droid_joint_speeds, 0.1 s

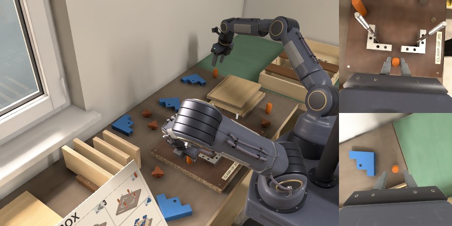R joints 23 55 0 44 -19 60 -4, 653 -478 86, 23 -6 -97, -26 -97 0, 47. L joints 37 38 37 117 -28 35 -73, 399 152 43, 0 -44 -90, -100 0 0, 24. Torso joints 462. Base. Camera -67 907 908, 48 -64 -60, -80 -60 1

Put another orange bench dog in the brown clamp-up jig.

[0.00, 0.00, 0.00, 0.00, 0.00, 0.00, 0.00, 0.58, -0.01, 0.05, -0.05, 0.00, -0.04, -0.05, 0.01, 0.90, 0.000, 0.000, 0.000, 0.00]
